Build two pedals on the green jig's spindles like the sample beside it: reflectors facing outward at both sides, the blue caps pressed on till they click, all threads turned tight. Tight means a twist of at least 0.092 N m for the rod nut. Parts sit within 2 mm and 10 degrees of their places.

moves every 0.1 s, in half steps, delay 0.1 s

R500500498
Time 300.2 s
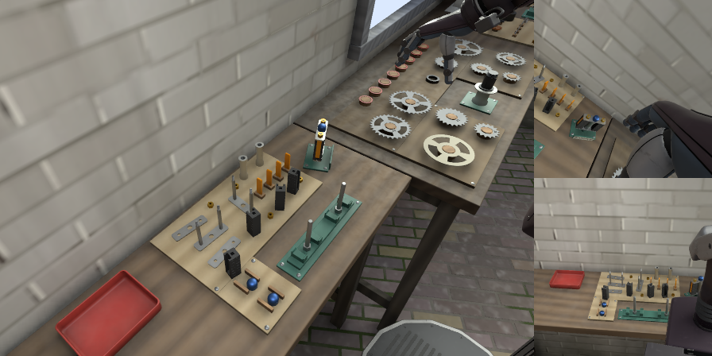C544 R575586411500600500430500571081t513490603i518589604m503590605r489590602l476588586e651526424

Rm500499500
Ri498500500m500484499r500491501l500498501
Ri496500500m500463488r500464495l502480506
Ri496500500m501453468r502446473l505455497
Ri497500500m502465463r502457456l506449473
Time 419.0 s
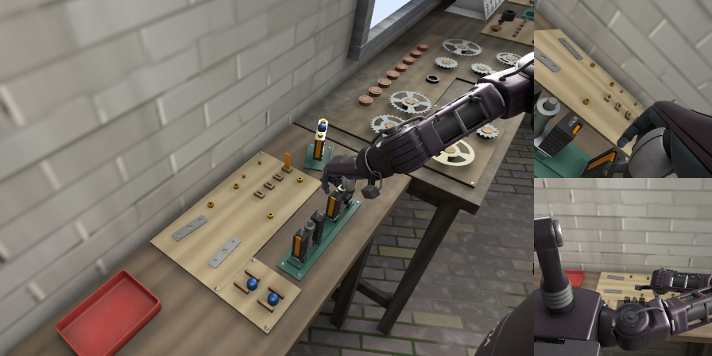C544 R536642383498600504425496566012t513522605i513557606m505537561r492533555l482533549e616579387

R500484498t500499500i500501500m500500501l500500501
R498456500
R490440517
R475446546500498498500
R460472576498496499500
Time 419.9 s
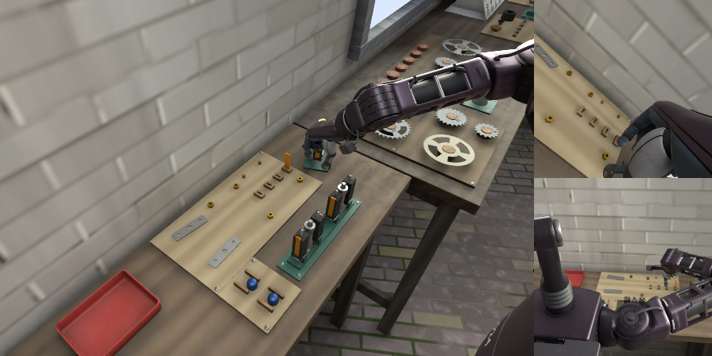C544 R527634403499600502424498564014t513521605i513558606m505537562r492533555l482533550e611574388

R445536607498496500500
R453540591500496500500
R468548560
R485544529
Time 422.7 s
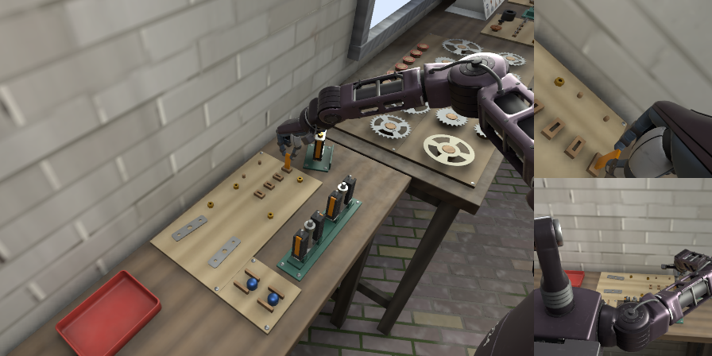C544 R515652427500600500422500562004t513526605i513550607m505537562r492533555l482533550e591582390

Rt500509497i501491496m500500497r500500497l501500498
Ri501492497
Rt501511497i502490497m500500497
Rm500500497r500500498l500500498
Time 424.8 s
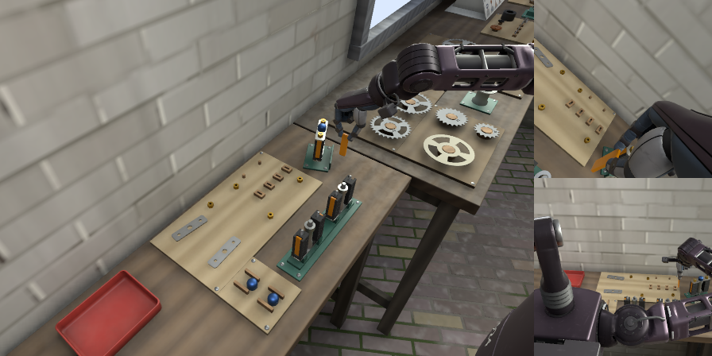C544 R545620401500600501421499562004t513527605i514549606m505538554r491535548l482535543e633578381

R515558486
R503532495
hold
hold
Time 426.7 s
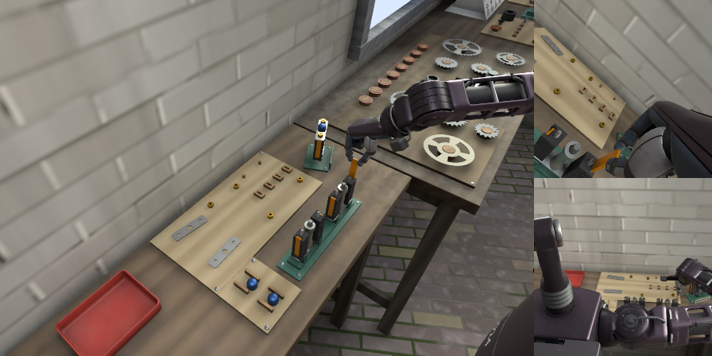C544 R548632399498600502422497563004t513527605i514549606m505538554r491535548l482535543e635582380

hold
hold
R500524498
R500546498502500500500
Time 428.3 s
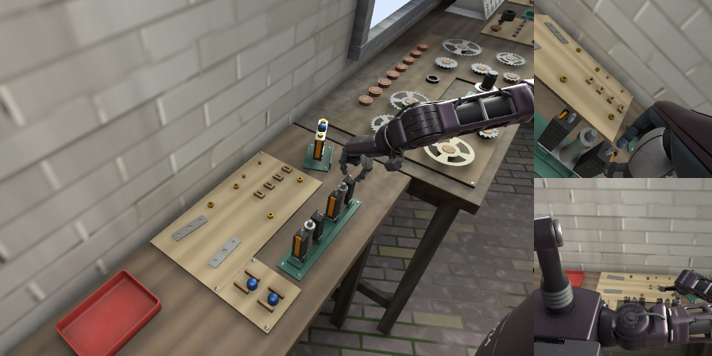C544 R548642398498600503422497563010t513523605i513556606m505537557r492534552l482533546e633583381

Rm500500502l500500501
Rm500500502
Rr500500502l500500501
R500490498t500488500i500512500m500500502l501500501
R500478498t500476500i500524500l501500501
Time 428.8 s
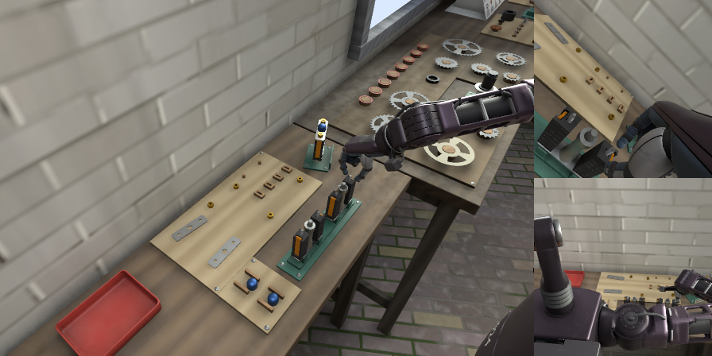C544 R548642399498600503422497563010t513524605i513555605m505537561r492534554l482533548e633583381

R500474498t500468498i500530499l500500501
Ri500523498l500500502
R498494499
hold
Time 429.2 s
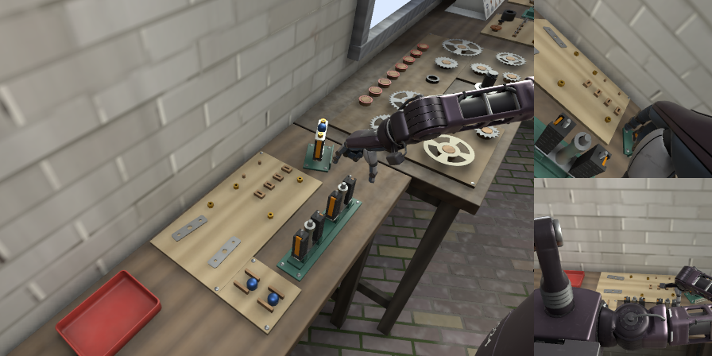C544 R549639398498600503422497563057t513492603i513587604m505537562r492534555l482533549e634583381

Rt500498500
hold
hold
hold
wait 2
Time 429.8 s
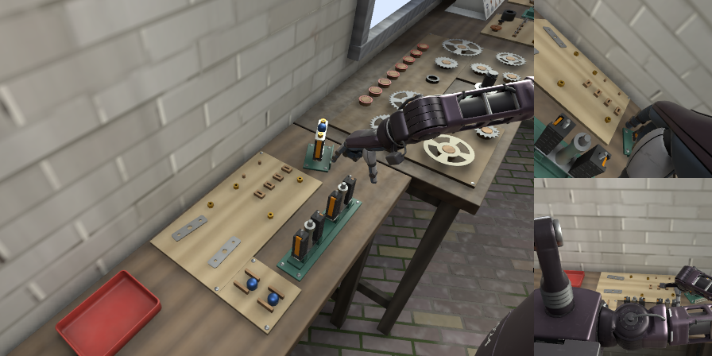C544 R548639399498600503422497563061t513489603i513589604m505537562r492534555l482533550e634583381

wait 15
R483470490t500507501i500494501
R462450479t500512498i500485494
R424470462500498500500t500515492i500484489
R393514447t500513487i500488487
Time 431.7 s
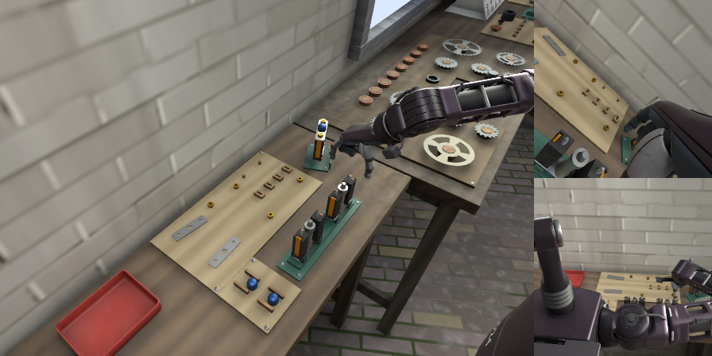C544 R544633396498600503422497563045t513499603i513576602m505537562r492534555l482533550e631581382

R376542437500498498500t500510489i501491492
R374550435500498498500t500510493i500497497
R376550435t500504498i500496500
R378550436498498500500t500505499i500496500e350516495
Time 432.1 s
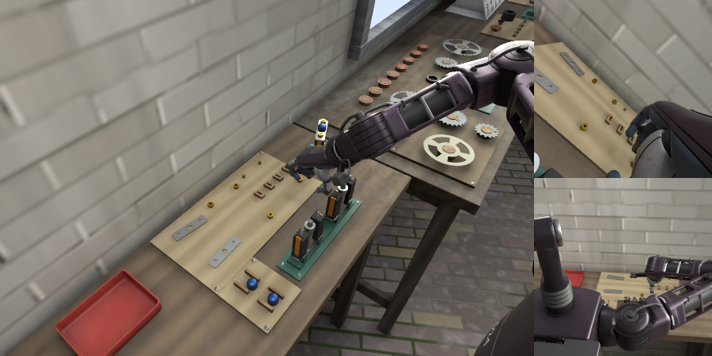C544 R519641385499600502421498562026t513513591i513566591m505537562r492534555l482533550e604577389

R378550436498498500500t500502499i500497499m500500499l500500499e352518480
R376550435t500502500i500498500m500499500l501500500
R376550435500498500500i500498500m500500499
R381552440500498500500i500500501m500500501
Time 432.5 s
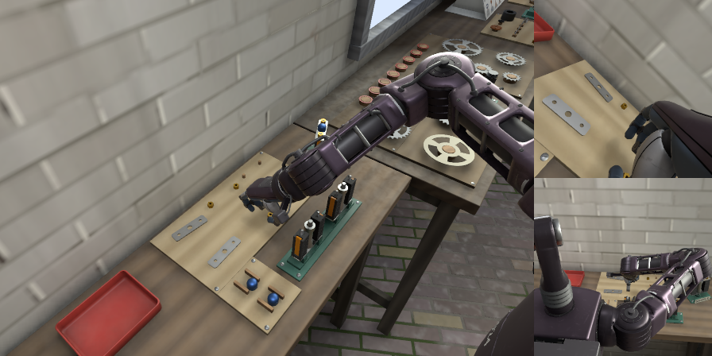C544 R491652370500600501421500561021t513516591i514563591m505536562r492534555l482533550e567583384

R412556455i500498500m500501500e413542452
R445556471500498502500i500501500m500500501e443538463
R476538488
Ri500501500
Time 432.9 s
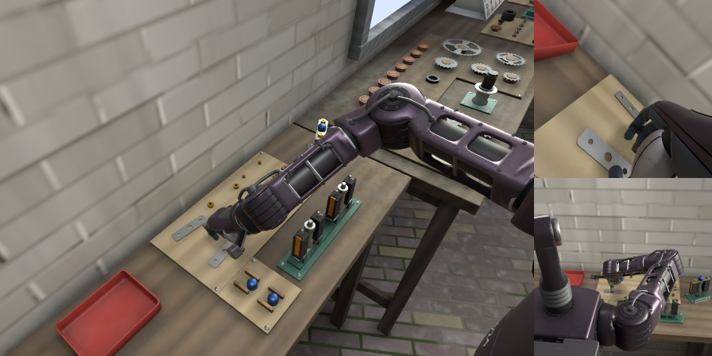C544 R478663364500600500420500560021t513516591i514563592m505537563r492534555l483533550e553590376

R500500500
R500498498500500500500
hold
hold
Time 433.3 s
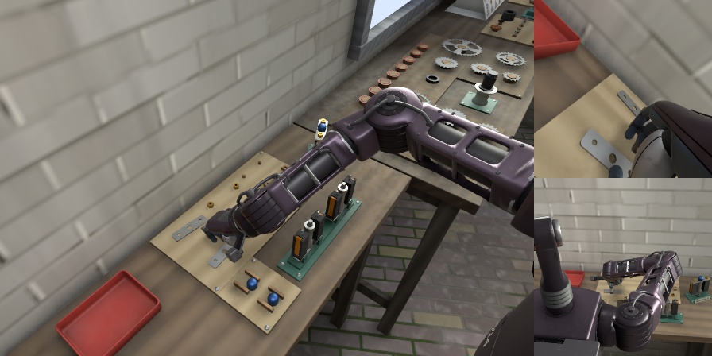C544 R478663364500600500420500560021t513516591i514563592m505537563r492534555l483533550e553591376

R501504498
R501510498
R501516498
R501516498
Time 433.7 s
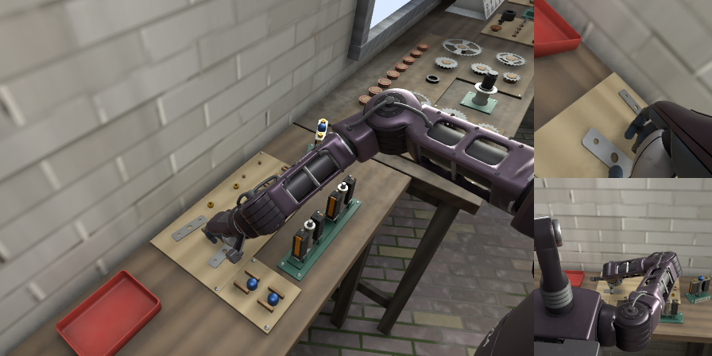C544 R478664364500600500420500560021t513516591i514563592m505537563r492534555l483533550e553591376

R501516498
R500514498
hold
hold
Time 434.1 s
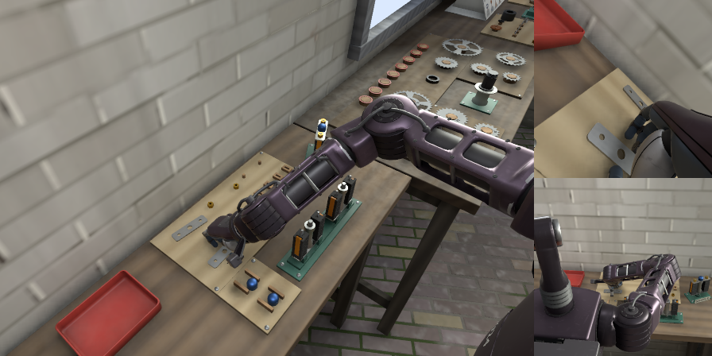C544 R478668364500600500420500560021t513516591i514563591m505537563r492534555l483533550e553594375

R501500498
Rt501505500i501495500
hold
hold
Ri500495500
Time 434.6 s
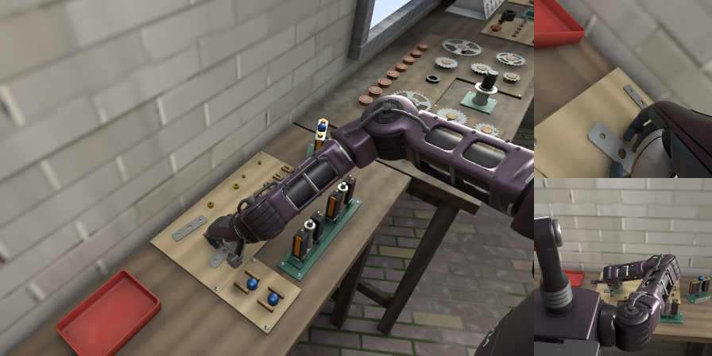C544 R478668364500600500420500560015t514520591i514559591m505537563r492534555l483533550e553594376

Rt500502500
Rt500498500i500495501
Rt500496500i501495501
Rt500500499i500499499m500500499
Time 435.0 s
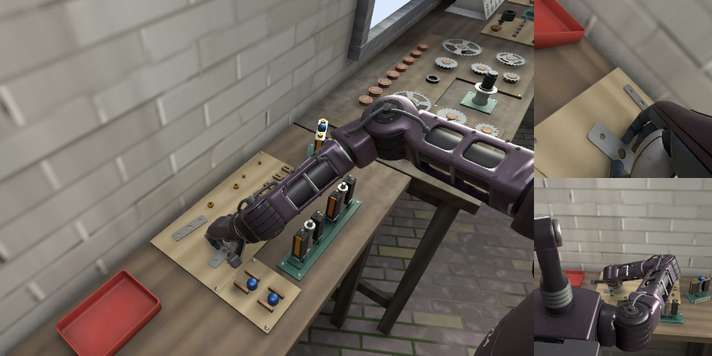C544 R478668364500600500420500560012t514520591i515554592m505536563r492534555l483533550e553594376

Rt500506498i500497498m500500498r500500499l500500499
Ri500497498m500500497r500500497l500500498
Rm500500497
Rm500500497l500500498
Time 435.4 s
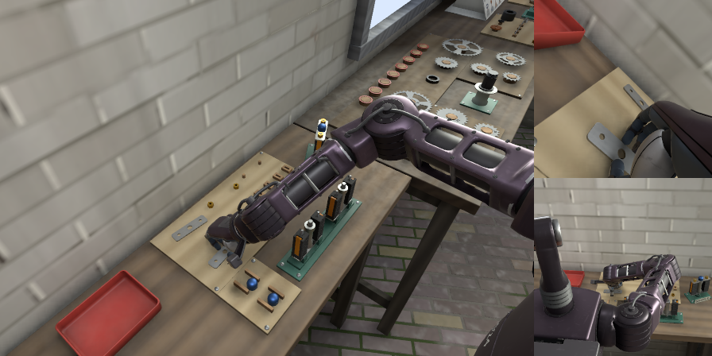C544 R478668364500600500420500560011t514522591i515554591m505537560r492534553l482533549e553594376

Ri501495498m500500497r500500498l500500498
Rr500500498
Rm500500497r500500498l501501498
R501494498
R504468499m500500498r500501498l500501498
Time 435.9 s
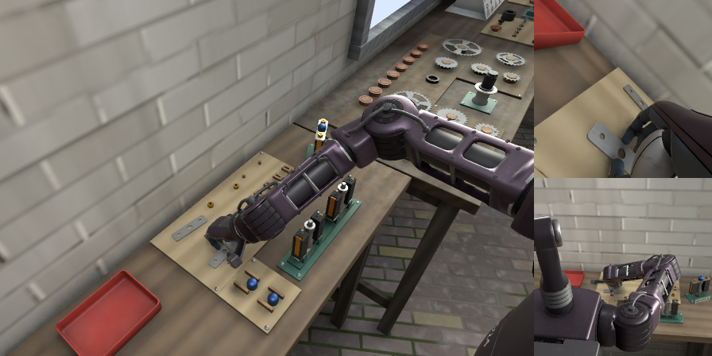C544 R478667364500600500420500560011t514522591i515554592m505537557r492533551l482533546e553594376

R511436503
R541422514498502500500m500501498r500501498l500500498e543444532
R573424529497502503500e578444548
R604440543497502503500
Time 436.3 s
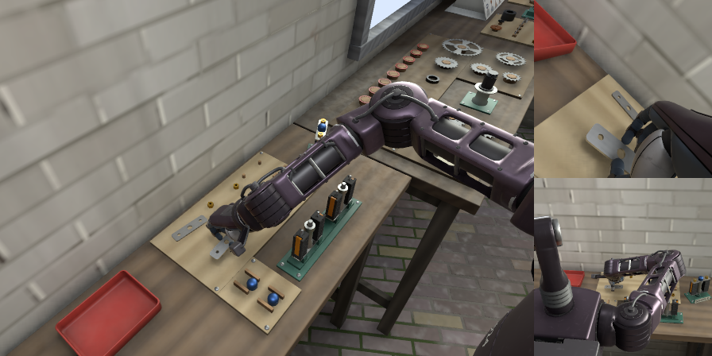C544 R481658365500600500420500560011t514522591i515554592m505537554r492534549l482534544e557588379

R618454550497502503500
R623464553496502501500r500501499l500501500e638474539
R625464553494502501500e647476526
R627462552494500501500e656484512
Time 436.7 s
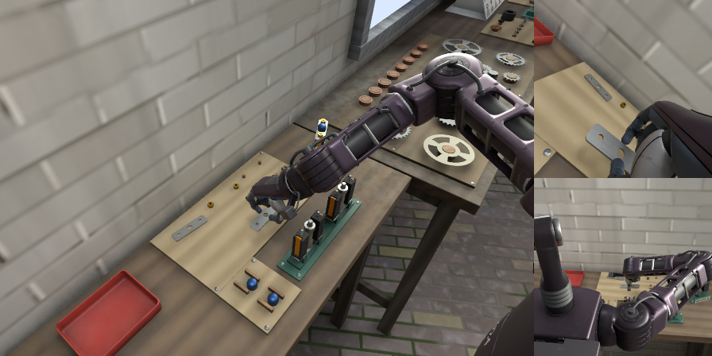C544 R503648375497600498421499561011t514522591i515554592m505538553r492535548l482534543e581581388

R626464550494500501500e662494497
R625464553497502503500e662502481
R620468550497502503500
R592494536496502501500
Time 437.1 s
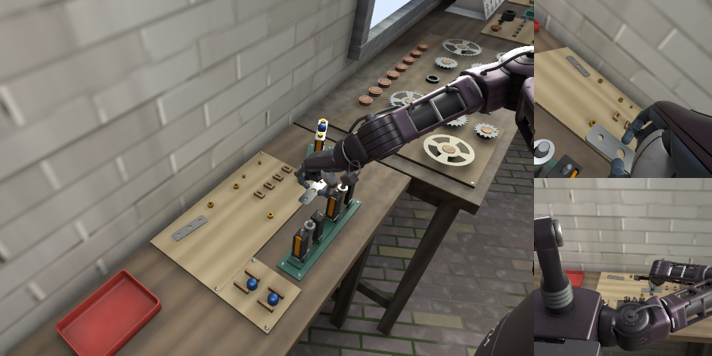C544 R528640385495600494421499562011t514522591i515554592m505538553r492535547l482535543e613579388

R562518523
R528520511
R507510504
hold
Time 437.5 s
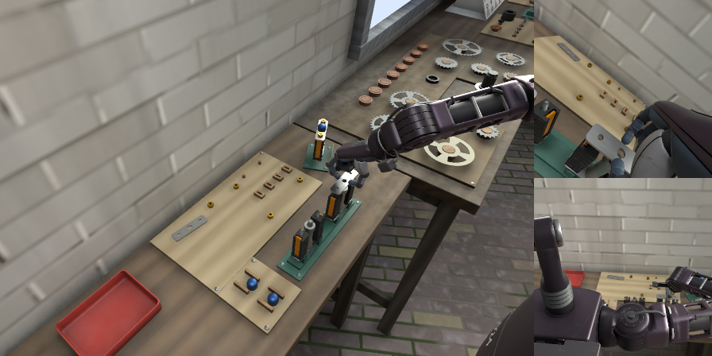C544 R542641391494600492422500562011t514522591i515554592m505538553r492535547l482535543e629582383

hold
R500498498
R500500498
R498502499502500500500
R498506499
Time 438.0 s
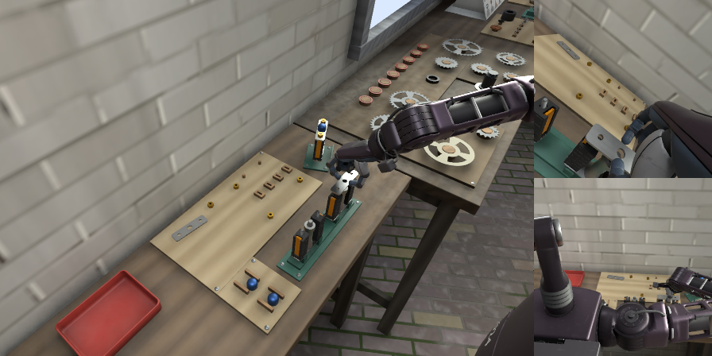C544 R543641391494600493422500562011t514522591i515554592m505538553r492535547l482535543e629582383

R500508498502502500500
R500510498
R500512498
R500512498
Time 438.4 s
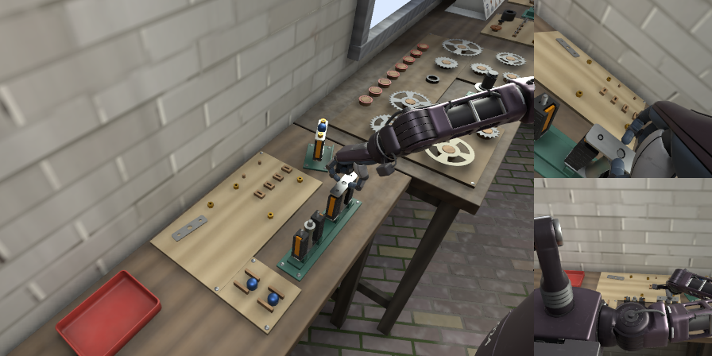C544 R542644391494600494422500563011t514522591i515554592m505538553r492535547l482535543e629583383

R500512498
R500510498
R500506498
hold
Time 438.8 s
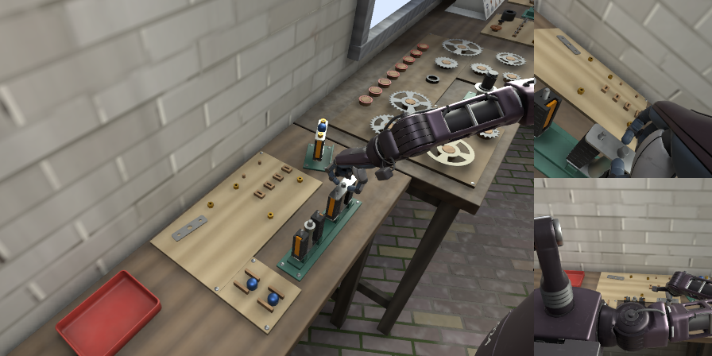C544 R543646391494600494422500563011t514522591i515554592m505538553r492535547l482535543e628583383

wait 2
Rt500502499i501496498
Rt500501499i500498499
Rt500499500i500501500
Rt499497500i499503500
Rt499494501i499505500
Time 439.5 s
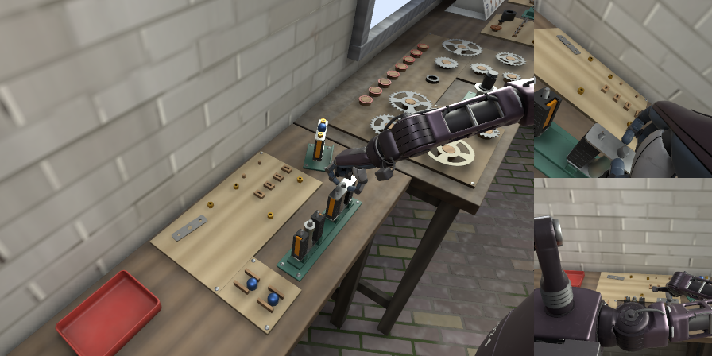C544 R543646391494600494422500563012t514522591i515555592m505538553r492535547l482535543e628583383

Rt499496500i499506500m500499504r500499503l500499503
Rm500499506
Rm500499506r500498504l501498503
R498496499t500499500i500502500m500500505r500499505l501498503
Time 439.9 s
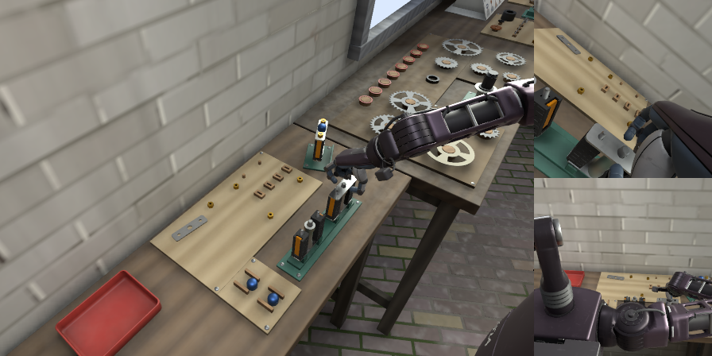C544 R543646391494600494422500563019t513517591i514561592m505536558r492534550l482534546e628583383

R498474499
R491446498m500500502
R463440493l500500501
R429452487501502498500m500500501r500500501e428466525
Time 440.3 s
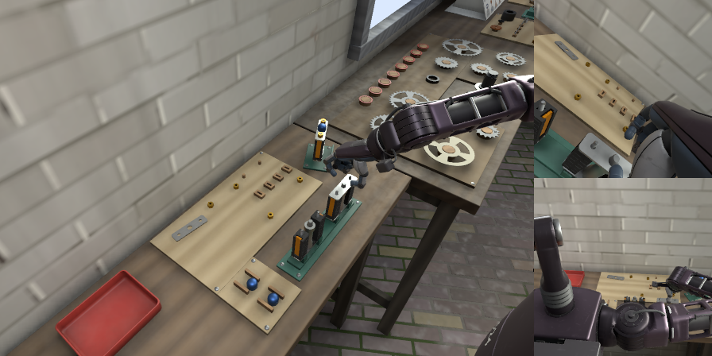C544 R541639391494600494422499563020t513517591i514563592m505536562r492533554l483532548e629582383

R395484484503504497500e382464532
R378510482503506497500l500500501e362472527
R373528479503506497500
R372530477503506497500l500501501
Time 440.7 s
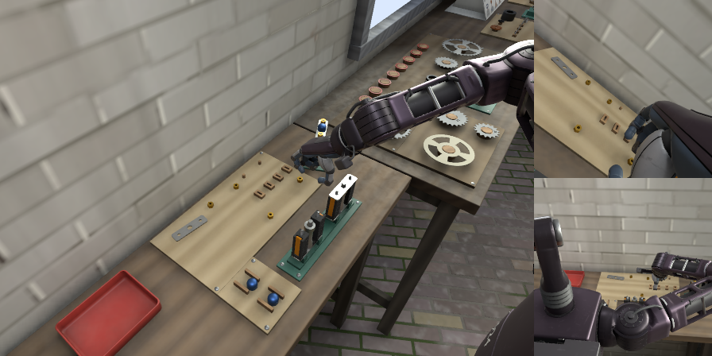C544 R521637389496600495424500565021t513516591i514563592m505536562r492533555l482532549e609576389

R372532477504506499500
R373530479504506499500
R373532479504506499500e363518465
R373530479502506500500
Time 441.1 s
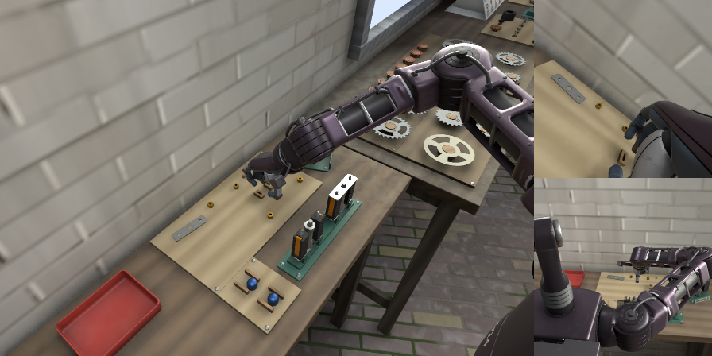C544 R495643385498600497427500568021t513516591i514563592m505536562r492533555l482533550e580577388

R373530479502506500500
R377532480504506499500
R384540482504506499500
R397550483504506499500
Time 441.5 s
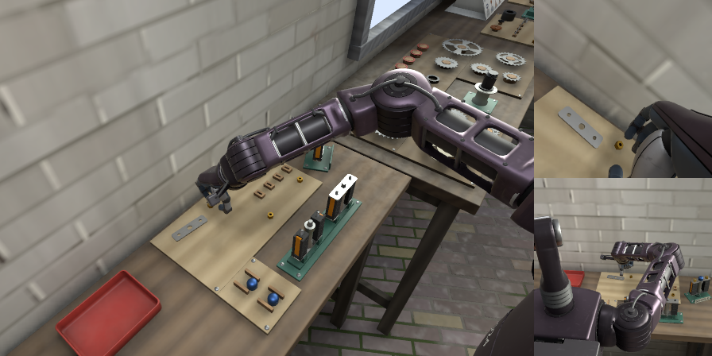C544 R470650382500600499430501571021t513516591i514563592m505536562r492533555l482533550e554583377

R429560487
R463564493
R490546501
hold
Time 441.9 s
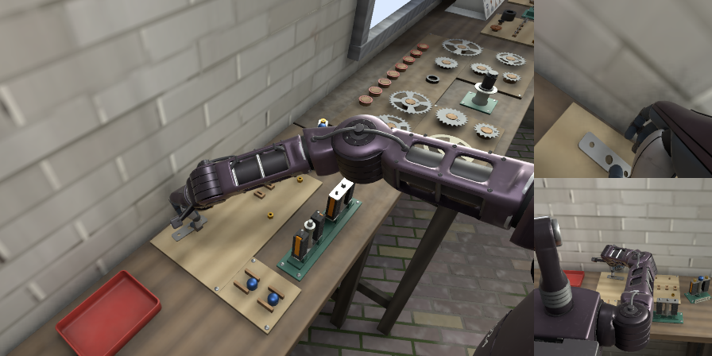C544 R457662380501600499431501573021t513516591i514563592m505536562r492533555l482533550e539594362

hold
R501500498
hold
hold
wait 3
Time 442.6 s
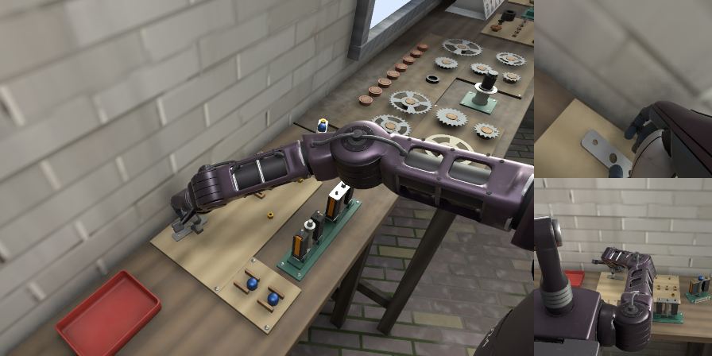C544 R457663380500600500431500573021t513516591i514563592m505536562r492533555l482533550e538597361

R503504497
R504510499
R504516499e497504495
R501516498
R499516496
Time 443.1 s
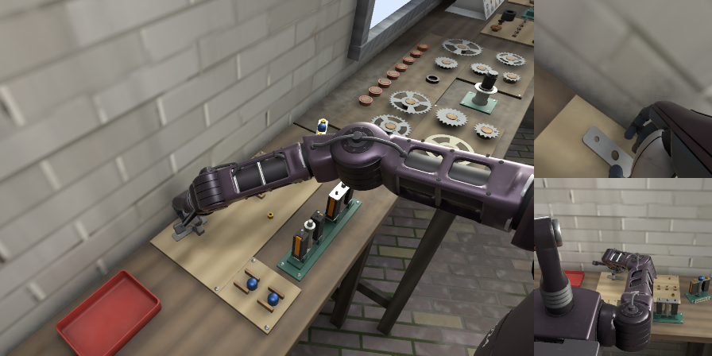C544 R458665380500600500431500573021t513516591i514563592m505536562r492533555l482533550e538597361

R499514496
R501508498
hold
hold
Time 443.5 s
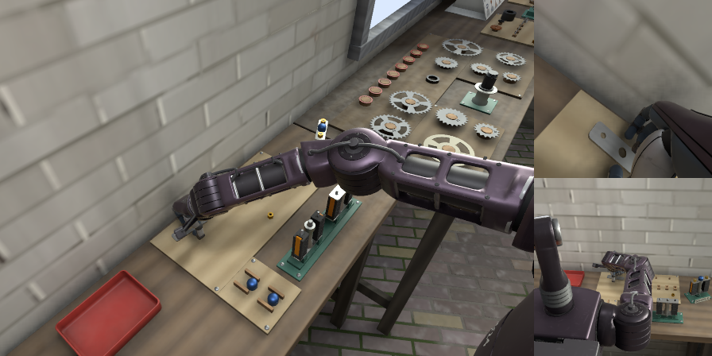C544 R458668380500600500431500573021t513516591i514563591m505536562r492533555l482533550e538599360

Rt501505500i500495500
hold
R500500498i501495500
Ri500495500
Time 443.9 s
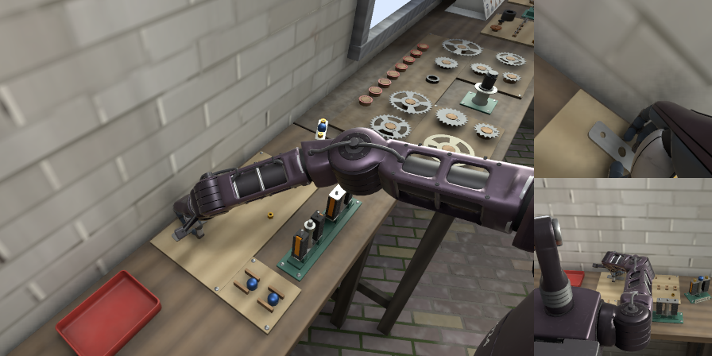C544 R458668380500600500431500573015t514520591i514559591m505536562r492533555l482533550e538599360

Ri500495500
Rt500502500
R501500498t500503499
Rt500500499
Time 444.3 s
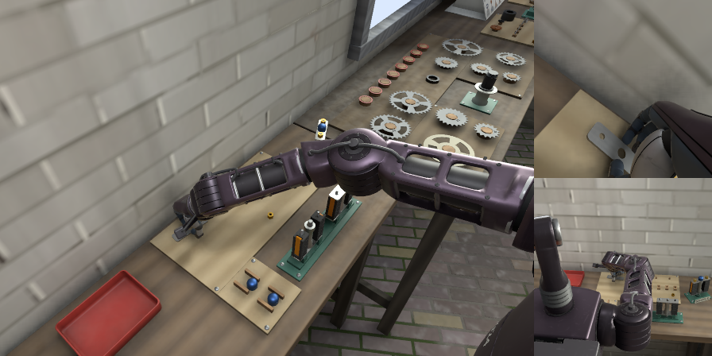C544 R458668380500600500431500573011t514522591i515555592m505536562r492533555l482533550e538599360

Rt500503498i501496498m500500498r500501498l500500498
Rm500500497r500500497
Rt501504499i501495499
Ri501494498m500500497r500500498l501500498
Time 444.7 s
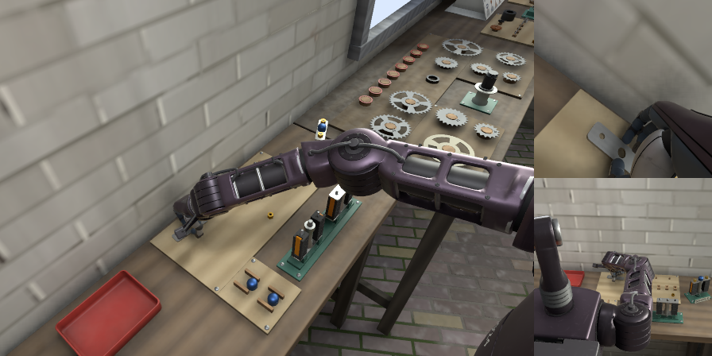C544 R458668380500600500431500573011t514522590i515555591m505536560r492534553l482533548e538599360

Rt500504499m500500497r500500498
Rr500500498l501500498
Rm500500497r500500498l500500498
hold
R501484498m500500498r499501498l500500498
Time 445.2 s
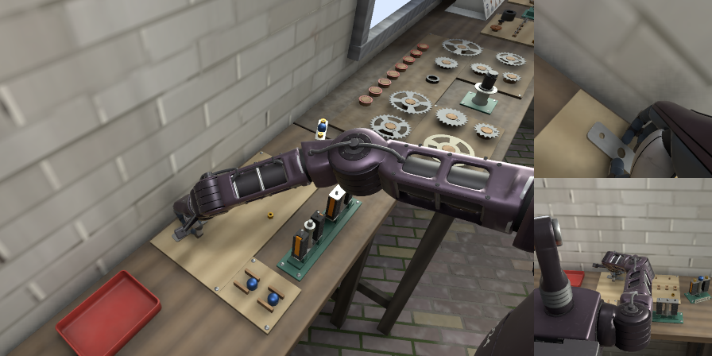C544 R458668380500600500431500573011t515522591i515555592m505537557r492534551l483533546e538599360

R505454497
R523428494m500501498l500501499
R556418486499496502500
R590428479497494503500e584428584
